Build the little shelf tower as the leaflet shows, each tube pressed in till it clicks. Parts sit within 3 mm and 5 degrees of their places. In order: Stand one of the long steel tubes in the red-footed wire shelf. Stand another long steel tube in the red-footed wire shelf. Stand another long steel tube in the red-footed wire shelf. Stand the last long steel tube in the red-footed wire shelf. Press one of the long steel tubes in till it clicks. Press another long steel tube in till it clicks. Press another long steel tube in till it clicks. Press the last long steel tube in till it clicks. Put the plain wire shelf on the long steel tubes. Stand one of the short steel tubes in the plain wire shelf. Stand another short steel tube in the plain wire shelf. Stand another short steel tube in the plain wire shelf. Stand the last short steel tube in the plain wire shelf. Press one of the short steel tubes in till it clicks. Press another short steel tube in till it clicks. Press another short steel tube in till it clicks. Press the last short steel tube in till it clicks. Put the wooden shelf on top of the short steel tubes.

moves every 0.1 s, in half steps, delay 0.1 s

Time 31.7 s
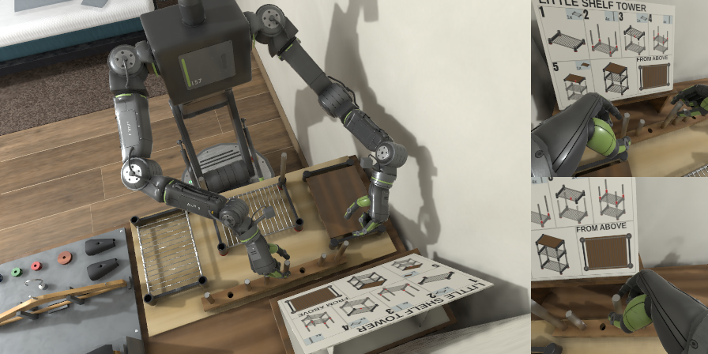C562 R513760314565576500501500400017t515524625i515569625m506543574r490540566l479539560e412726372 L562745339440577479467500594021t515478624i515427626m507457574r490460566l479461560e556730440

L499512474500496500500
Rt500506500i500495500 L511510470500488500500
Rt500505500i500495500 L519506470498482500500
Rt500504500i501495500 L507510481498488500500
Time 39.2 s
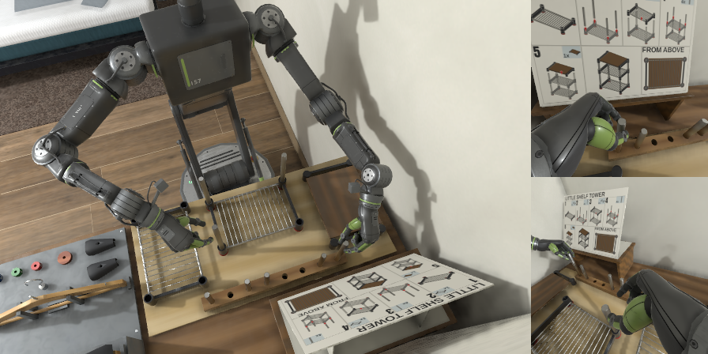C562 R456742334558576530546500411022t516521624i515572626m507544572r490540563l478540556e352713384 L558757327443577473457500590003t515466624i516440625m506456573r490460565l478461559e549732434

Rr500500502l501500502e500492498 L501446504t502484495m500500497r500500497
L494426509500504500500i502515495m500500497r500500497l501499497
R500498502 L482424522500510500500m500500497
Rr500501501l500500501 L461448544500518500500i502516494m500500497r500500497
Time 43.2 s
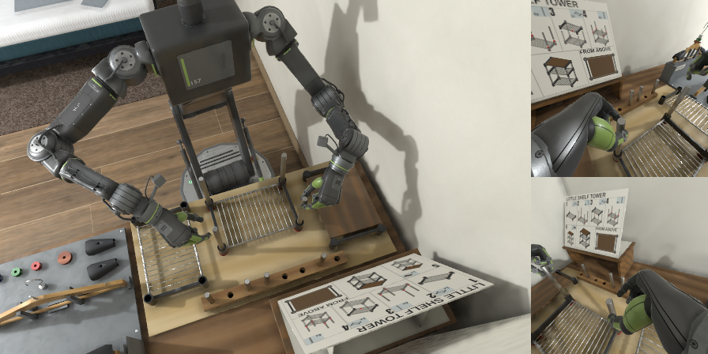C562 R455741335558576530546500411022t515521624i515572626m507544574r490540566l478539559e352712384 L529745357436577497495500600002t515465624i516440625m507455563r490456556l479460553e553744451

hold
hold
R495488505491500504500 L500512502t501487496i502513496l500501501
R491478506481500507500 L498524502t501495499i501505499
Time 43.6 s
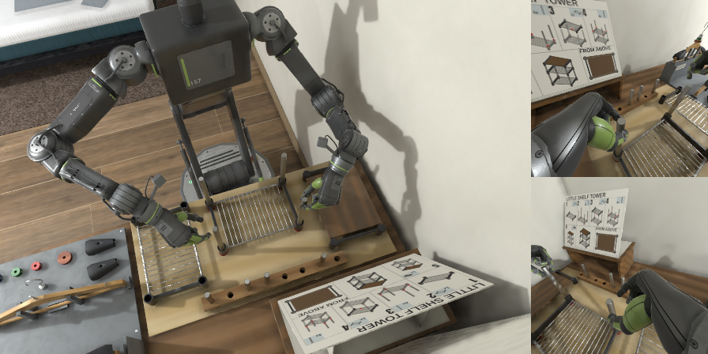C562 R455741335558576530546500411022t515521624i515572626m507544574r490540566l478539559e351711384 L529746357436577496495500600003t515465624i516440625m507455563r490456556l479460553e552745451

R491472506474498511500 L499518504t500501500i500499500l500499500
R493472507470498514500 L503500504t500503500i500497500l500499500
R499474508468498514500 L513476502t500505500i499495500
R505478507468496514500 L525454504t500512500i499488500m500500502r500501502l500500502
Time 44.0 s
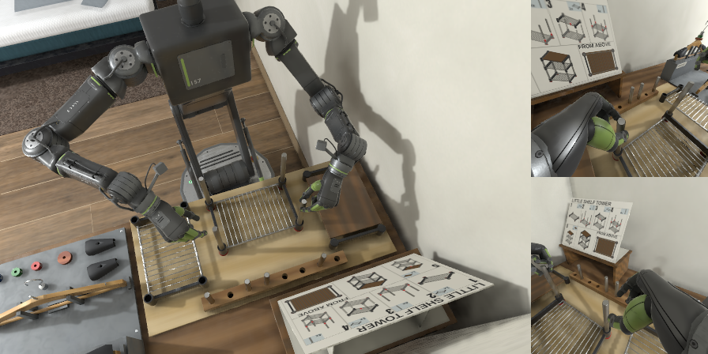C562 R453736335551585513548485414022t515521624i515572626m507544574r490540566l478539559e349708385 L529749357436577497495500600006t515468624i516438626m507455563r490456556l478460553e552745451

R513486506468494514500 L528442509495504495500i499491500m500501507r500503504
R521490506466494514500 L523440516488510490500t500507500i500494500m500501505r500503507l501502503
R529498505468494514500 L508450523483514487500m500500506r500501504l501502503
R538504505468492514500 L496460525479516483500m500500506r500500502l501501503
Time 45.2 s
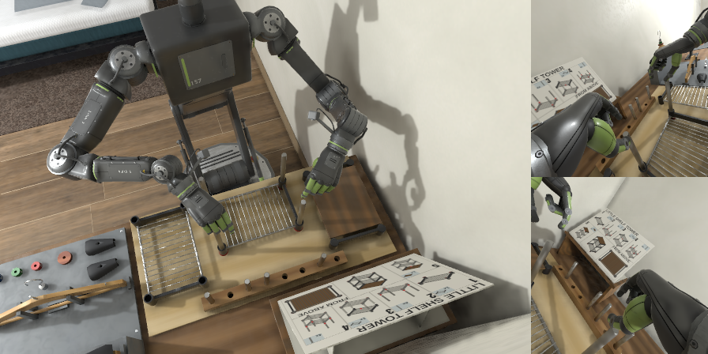C562 R471739335533589469565455438022t515521624i515572626m507544574r490540566l478539559e364717377 L528733361462590477531536588021t515478624i515428626m506456574r490459565l478461559e556743454

R498498502500500500500 L477510488476514482500
L479510485479514483500
L483508487481512487500
L486506490486508490500
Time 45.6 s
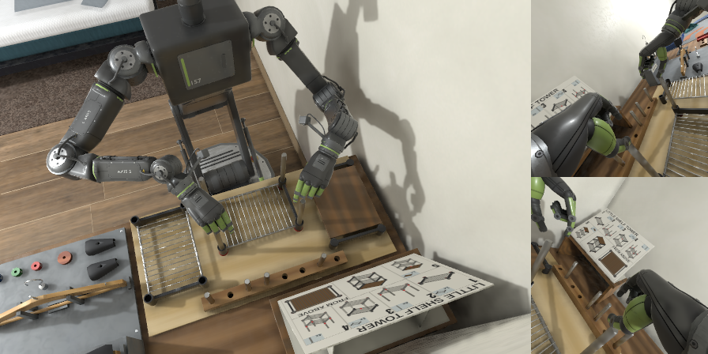C562 R471739335532589469565455438022t515521624i515572626m507544574r490540566l478539559e364717377 L524735357472589465545545577021t515478624i515428626m507456574r490459566l478461560e554745454

L491502497493504493500
hold
hold
L500498502
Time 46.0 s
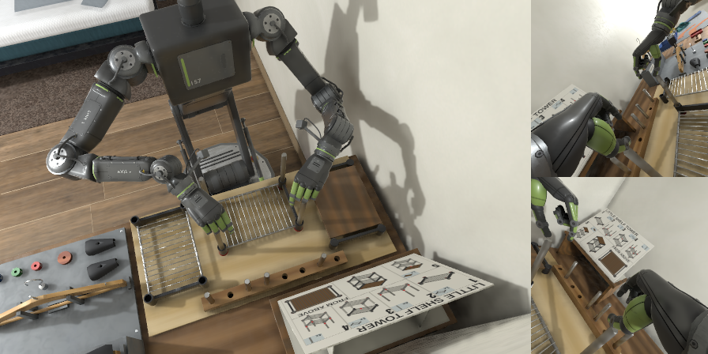C562 R471739335532589469565455438022t515521624i515572626m507544574r490540566l478539559e364717377 L523736356475589461549546574021t515478624i515428626m507456574r490459566l478461560e553746454

R500498502i500501500
Rt512506500i500508500m499500502
Rt538524493i500532497m498508529r499500515l500499504
Rt551545479i505557483m497548552r497519544l498505526
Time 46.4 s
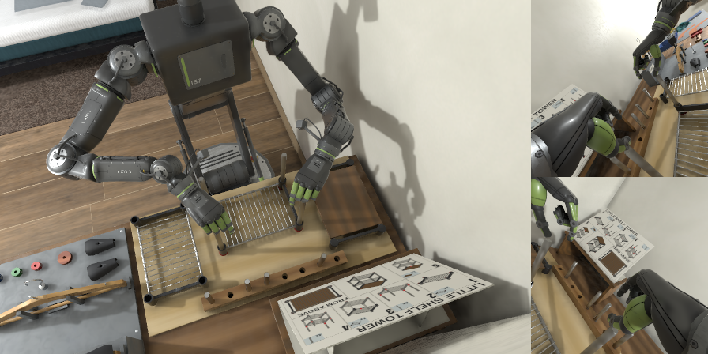C562 R471739335532589469565455438022t517522625i515574626m506544574r490540566l478539559e364717377 L523736356475589461549546574021t515478624i515428626m507456574r490459566l478461560e553746454

Rt540560462i508556477m498593536r492568550l489538544
Rt505563454i509538477m500597504r493600518l484575528
Rt488544466i507517486m501563481r495582493l484578501
Rt487522483i504508491m501522485r499540482l487549483
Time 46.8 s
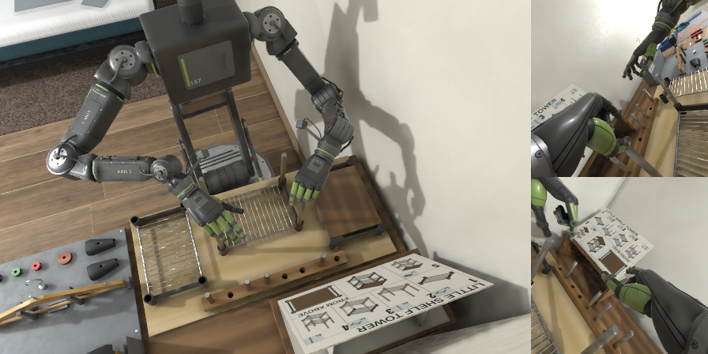C562 R471739335532589469565455438032t567591584i523638603m504637616r482619616l468591604e364717377 L523736356475589461549546574021t515478624i515428626m507456574r490459566l478461560e553746454

Rt494507494m500509491r500510491
Rt497502500m500506494r500507493l498505495
Rm500505495 Lt512495501i500493500m499500502r500501501
Lt539476494i501468497m498494527r499501515l501501503
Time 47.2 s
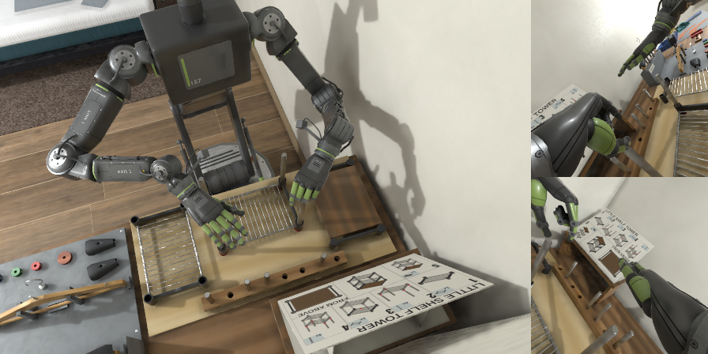C562 R471739335532589469565455438029t557604573i526643597m504652603r482643599l460623586e364717377 L523736356475589461549546574021t515478624i515427626m507456574r490459566l478461560e553746454

Lt551456479i505446485m496454551r497481544l497494527
Lt540440462i509444477m497401532r493431550l489462544
Lt506438455i509461476m495401504r493399518l479425527
Lt489456466i507481485m504434478r495418493l482424500
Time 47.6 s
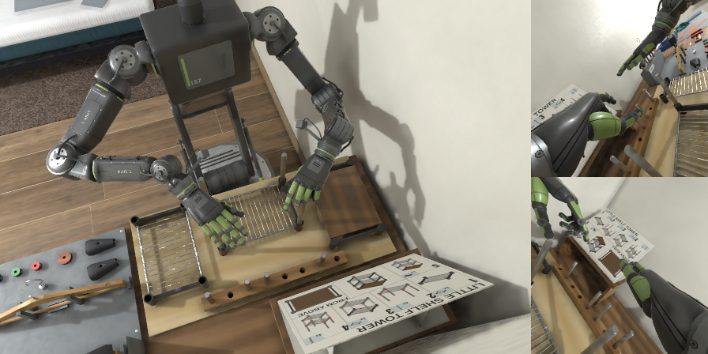C562 R471739335532589469565455438029t556604574i526643596m504653602r482645597l460623585e364717377 L523736356475589461549546574034t571429599i521370610m501390626r486422620l470445598e553746454

Lt487478483i504491491l495450482
Lt492493495m503492492r500490491
R500500502 L500500502t496499500r500493493l501495495
R502510500500498500500 L496518499500506500500
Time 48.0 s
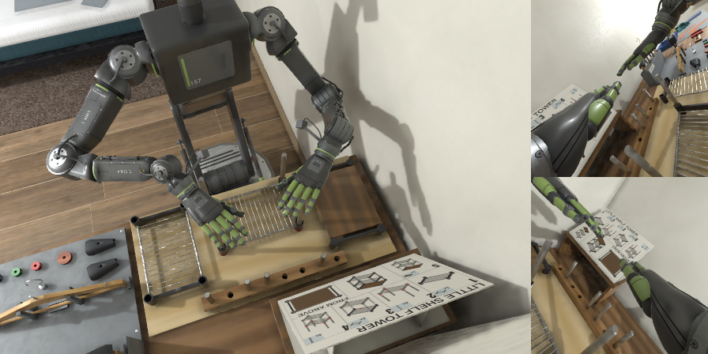C562 R471739335532589469565455438029t556604574i526643596m504653602r482645597l460623585e364717377 L523736356475589461549546574029t557397574i527357597m504348603r483360602l460379587e553746454

R504522497500494500500 L493540493500512500500t499500501
R505536495500488498500 L487560486500518500500
R507546493498484498500e497508505 L485576482498522500500
R506554491498486498500e501510504 L488580488498518500500t500500499
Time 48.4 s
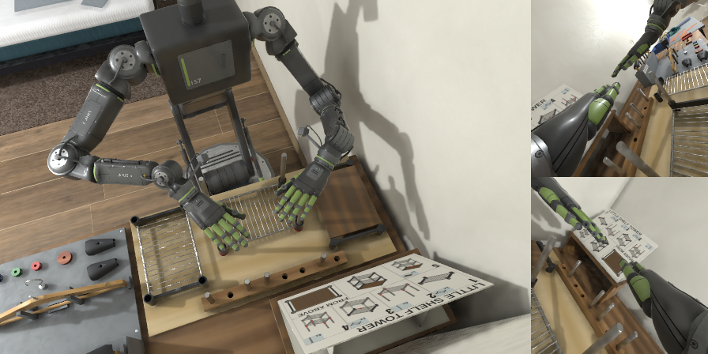C562 R472746334535589471569455443029t556604574i526643596m504653602r482645597l460623585e363719378 L521747353470589464557546568030t556396575i527356597m504347602r482355597l460377585e550748452

R507558493500488498500 L493576495500510500500
R504554499500492498500 L498562500500504500500
R502546502 L500544502
R500536502 L501532504
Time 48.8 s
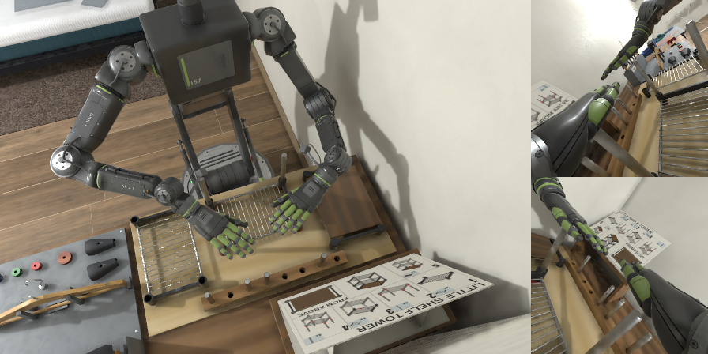C562 R473757332538589473572454449029t556604574i526643596m504653602r482645597l460623585e364722379 L519761351468588466561547564030t555396574i527356597m504347602r482355597l460377585e546751453

R500526502 L500528502
R500522502 L500538502
R502522500 L501548504
R502522498 L499548504
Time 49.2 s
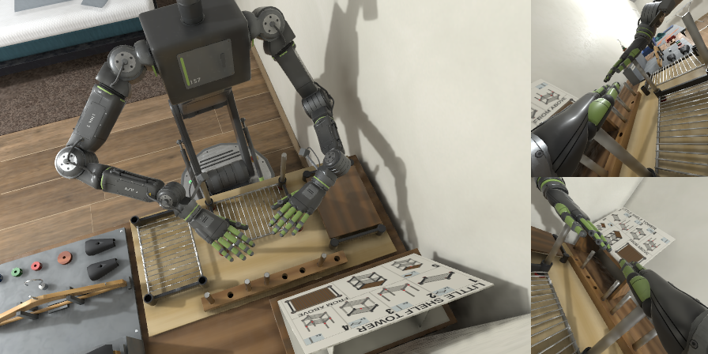C562 R473765333538588473572453449029t556604574i526643596m504653602r482645597l460623585e365727381 L520764351469588465561547563030t556396574i527356597m504347602r482355597l460377585e545752453

R502498498 L502500498500500500500
L502500498
hold
hold
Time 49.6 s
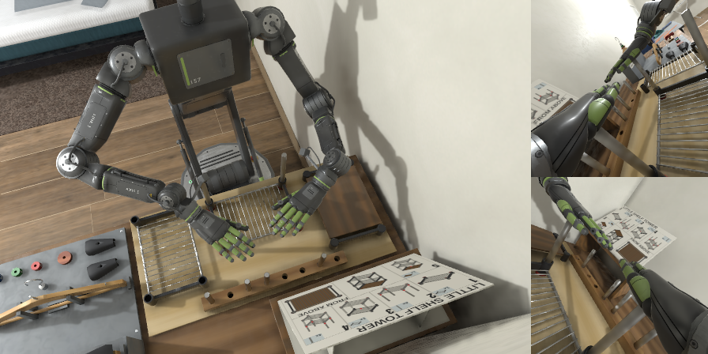C562 R473765332538589473572454449029t556604574i526643596m504653602r482645597l460623585e365726381 L520764351470589466562545564030t556396574i527356597m504347602r482355597l460377585e546751453

hold
hold
R500512500 L496468511503502506500
R500526500 L491438528503502508500
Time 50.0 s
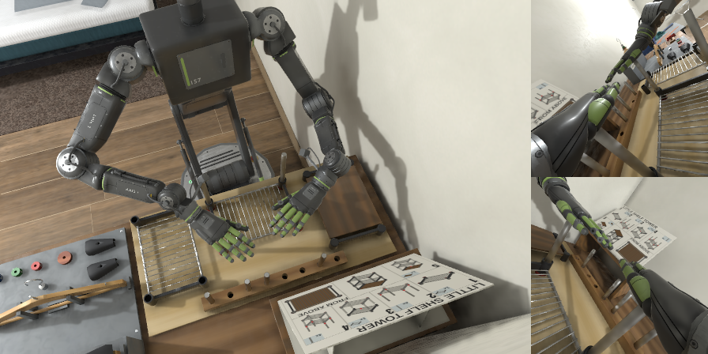C562 R473765333538589473572454449029t556604574i526643596m504653602r482645597l460623585e365727381 L520764351469589465562546564030t556396574i527356597m504347602r482355597l460377585e546751453

R499534504500500500500 L484446558501502504500
R497542505 L475476586500502502500
R498548502 L471492597500502502500
R500556500 L471498597
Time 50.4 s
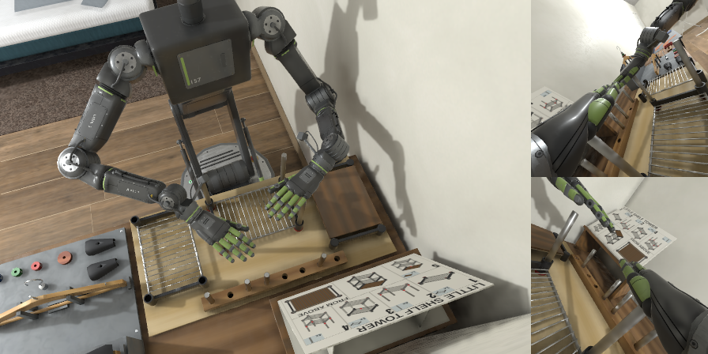C562 R473766333538588472572453450029t556604574i526643596m504653602r482645597l460623585e365727381 L516755363467588466561547563030t556396574i527356597m504347602r482355597l460377585e549753461

L473500596500504502500
R500552500 L474502590
R503502493500500500500 L513502459502498500500
hold
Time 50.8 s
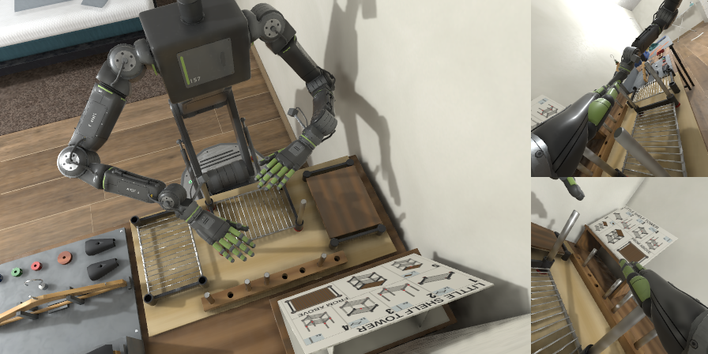C562 R473766333537589473573454450029t556604574i526643596m504653602r482645597l460623585e365727381 L509754385465588466562548562030t556396574i527356597m504347602r482355597l460377585e551756481

hold
hold
hold
R497504507
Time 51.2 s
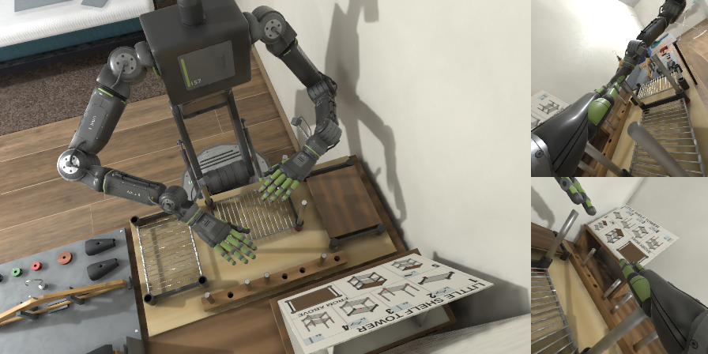C562 R474765331537589473573454450029t556604574i526643596m504653602r482645597l460623585e366726380 L512755374466588467561547563030t556397574i527356597m504347602r482355597l460377585e551755472

R498502500 L500500498
R498488500 L493500516
R495458505501502496500 L478496561500502498500
R490440524501500496500 L473500586498504498500
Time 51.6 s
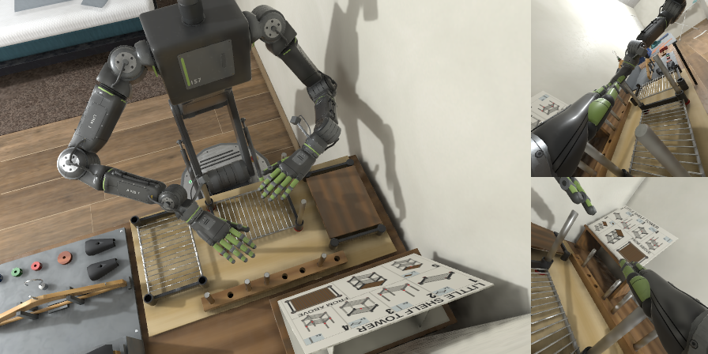C562 R473764332537589473573454449029t556604574i526643596m504653602r482645597l460623585e364725381 L511755378466588467562547563030t556397574i527356597m504347602r482355597l460377585e552755477

R482450558500494498500 L476514580498504498500e494510570
R476470583500490498500 L483528554
R474488592500488500500 L492532522
R472498594500488500500 L499534504
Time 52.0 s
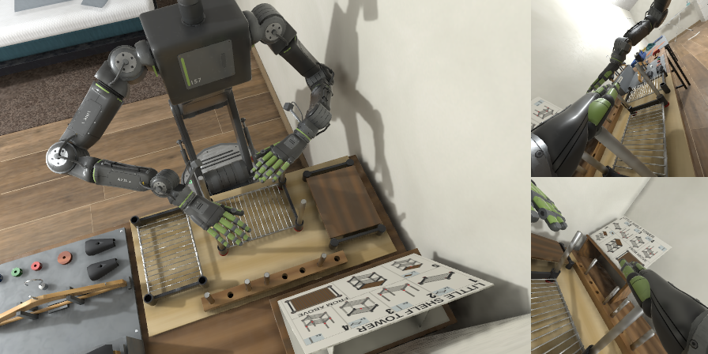C562 R469755346540588475574453453029t556604574i526643596m504653602r482645597l460623585e355722385 L506759392467588466564547561030t556397574i527356597m504347602r482355597l460377585e550757490

R473502596500488500500 L500536500
R475502596500488500500e459490534 L500534500
R476504594500488500500e463488531 L498534502
R481514575500490500500e473496529 L499540504
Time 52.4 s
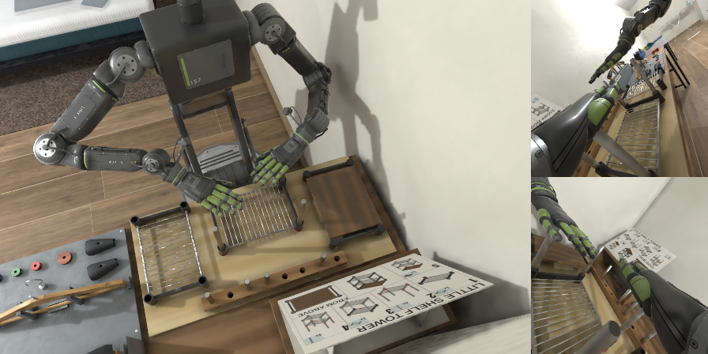C562 R463755366543588478578452460029t556604574i526643596m504653602r482645597l460623585e346720393 L506765392467588466564547561030t556397574i527356597m504347602r482355597l460377585e549758491

R491530540e485510521 L498540502
R500538512502498500500 L498532500
R504540499 L498516500
R503534495 L498498500
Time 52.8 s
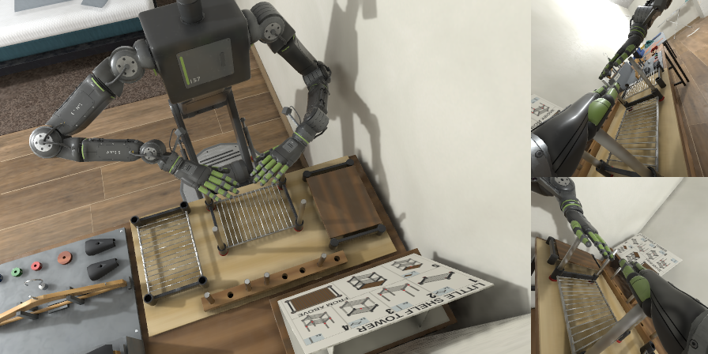C562 R460761375544588479579452463029t556604574i526643596m504653602r482645597l460623585e344722396 L507765392469589467564546561030t556397574i527356597m504347602r482355597l460377585e549758491

R502534498 L498480498
R500534500 L498472498
R498544500 L498480500
R498550498
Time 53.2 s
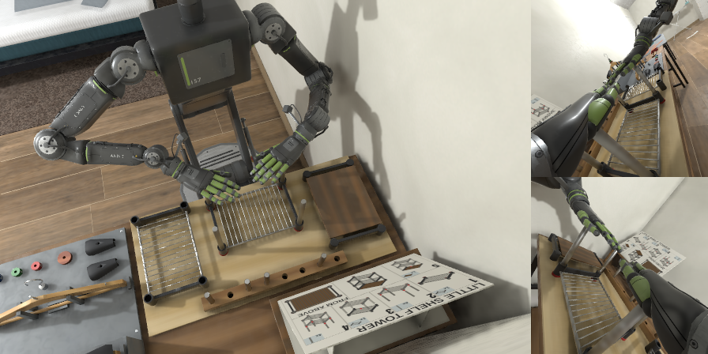C562 R461765375544587479580452464029t556604574i526643596m504653602r482645597l460623585e345725397 L506761392467588467564547561030t556397574i527356597m504347602r482355597l460377585e550757489

R499550496
R501542496
R503526495
R503508493
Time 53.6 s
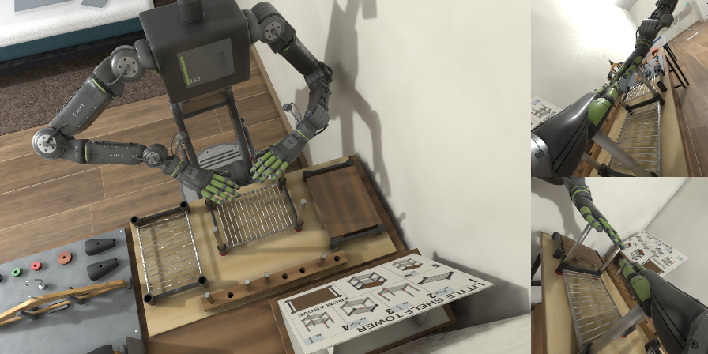C562 R460766375541589480581454464029t556604574i526643596m504653602r482645597l460623585e345724396 L506761392467588467564547561030t556397574i527356597m504347602r482355597l460377585e550757490

R503490495
R504482497 L500498500
R504484499
hold
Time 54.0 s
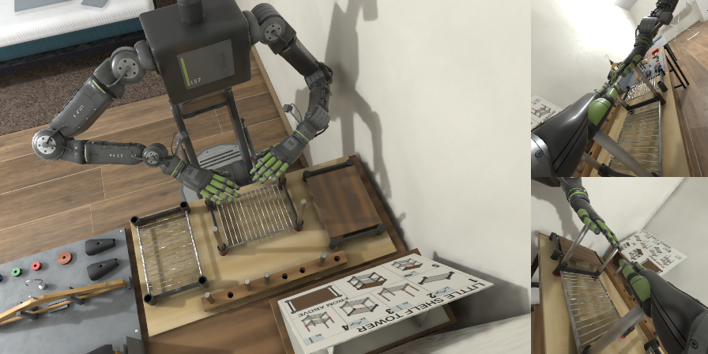C562 R460764374543588480580453462029t556604574i526643596m504653602r482645597l460623585e345724396 L506761392467588467564547561030t556397574i527356597m504347602r482355597l460377585e550757490

hold
hold
hold
R498498500
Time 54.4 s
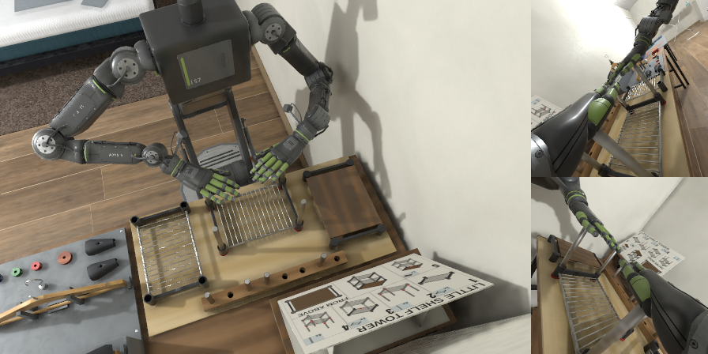C562 R461763375543588480579452462029t556604574i526643596m504653602r482645597l460623585e344724397 L506761392467588467564547561030t556397574i527356597m504347602r482355597l460377585e550757490

hold
R498500500 L498500500
hold
hold
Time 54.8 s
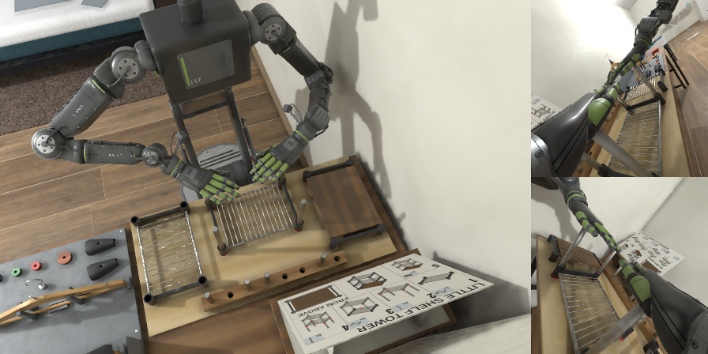C562 R460763374543588480579452462029t556604574i526643596m504653602r482645597l460623585e344724397 L506761392467588467564547561030t556397574i527356597m504347602r482355597l460377585e550757490

hold
R502470498501500504500
R505442493502498510500 L500494502
R507430484502496520500 L499476492502496500500
R510430476503496530500 L498460478504490499500
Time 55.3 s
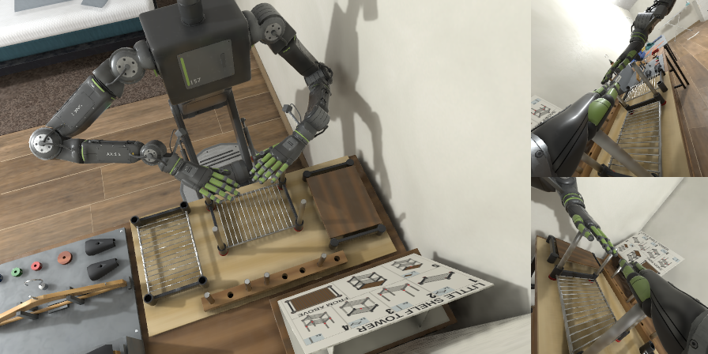C562 R461755373539590481582457463029t556604574i526643596m504653602r482645597l460623585e347717391 L506760391467588467563547562030t556397574i527356597m504347602r482355597l460377585e551757488

R513432473506494535500 L494466454509482496500
R512438476506494535500e558452439 L490480433513474494500
R509448480505496528500e548454453 L486490423513470494500
R506460487504496520500e537466467 L487492427513472494500
